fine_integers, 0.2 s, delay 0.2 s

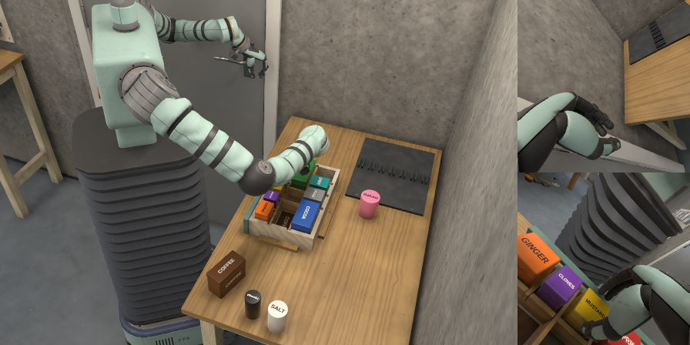R 369 -168 86, -2 -2 -100, -81 59 1, 43, tips 12 12 105, 17 67 106, 3 68 105. L 409 237 219, 0 0 -100, -100 0 0, 13, tips 13 -26 105, 18 -52 106, 3 -52 105. Base. Camera 24 -1218 1136, 19 71 -68, 97 -25 1
36883,-16806,8591,14115,-27722,123,4313,1249,1154,10466,1745,6686,10566,302,6768,10509,40892,23748,21926,-22207,22204,26,1340,1320,-2599,10472,1806,-5204,10573,312,-5195,10509,0,0,0

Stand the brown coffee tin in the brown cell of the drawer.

32397,-22274,11230,16229,-26639,122,7943,1241,-910,10376,1748,8583,10529,299,8917,10468,40841,23734,21953,-22208,22202,35,1356,1324,-2608,10472,1799,-5130,10574,313,-5199,10506,4,0,-1
